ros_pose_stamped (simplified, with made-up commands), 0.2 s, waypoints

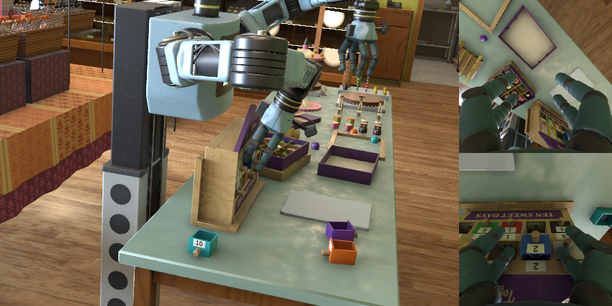R 236 -125 156, -36 2 -93, -3 -100 -1, 83, tips 19 -50 131, 19 50 131, -19 41 131, -19 -41 131. L 423 279 318, 0 0 -100, 64 -77 0, 54, tips 19 36 131, 19 -35 131, -19 -35 131, -19 36 131. Base. Camera 433 -1386 582, -20 93 -32, 97 23 9
right_pose: {position: {x: 0.2362, y: -0.1251, z: 0.1556}, orientation: {x: -0.983, y: 0.012, z: 0.182, w: 0.006}}
right_gripper: {position: 0.0833}
right_thumb: {thumb_x: 0.0186, thumb_y: -0.0499, thumb_z: 0.1309}
right_index: {index_x: 0.0186, index_y: 0.0496, index_z: 0.1310}
right_middle: {middle_x: -0.0186, middle_y: 0.0410, middle_z: 0.1315}
right_ring: {ring_x: -0.0186, ring_y: -0.0411, ring_z: 0.1314}
left_pose: {position: {x: 0.4234, y: 0.2790, z: 0.3184}, orientation: {x: 0.941, y: 0.340, z: 0.003, w: 0.000}}
left_gripper: {position: 0.0545}
left_thumb: {thumb_x: 0.0186, thumb_y: 0.0356, thumb_z: 0.1312}
left_index: {index_x: 0.0186, index_y: -0.0351, index_z: 0.1312}
left_middle: {middle_x: -0.0186, middle_y: -0.0350, middle_z: 0.1312}
left_ring: {ring_x: -0.0186, ring_y: 0.0355, ring_z: 0.1310}
base: {forward: 0.0000, left: 0.0000, turn_left: 0.000}

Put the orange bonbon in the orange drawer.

right_pose: {position: {x: 0.2383, y: -0.1251, z: 0.1558}, orientation: {x: -0.983, y: 0.009, z: 0.181, w: 0.001}}
right_gripper: {position: 0.0821}
right_thumb: {thumb_x: 0.0186, thumb_y: -0.0470, thumb_z: 0.1308}
right_index: {index_x: 0.0186, index_y: 0.0473, index_z: 0.1310}
right_middle: {middle_x: -0.0186, middle_y: 0.0449, middle_z: 0.1310}
right_ring: {ring_x: -0.0186, ring_y: -0.0450, ring_z: 0.1309}
left_pose: {position: {x: 0.4227, y: 0.2785, z: 0.3188}, orientation: {x: 0.941, y: 0.340, z: 0.003, w: 0.000}}
left_gripper: {position: 0.0539}
left_thumb: {thumb_x: 0.0186, thumb_y: 0.0349, thumb_z: 0.1302}
left_index: {index_x: 0.0186, index_y: -0.0350, index_z: 0.1313}
left_middle: {middle_x: -0.0186, middle_y: -0.0358, middle_z: 0.1313}
left_ring: {ring_x: -0.0186, ring_y: 0.0349, ring_z: 0.1313}
base: {forward: 0.0002, left: 0.0000, turn_left: 0.000}
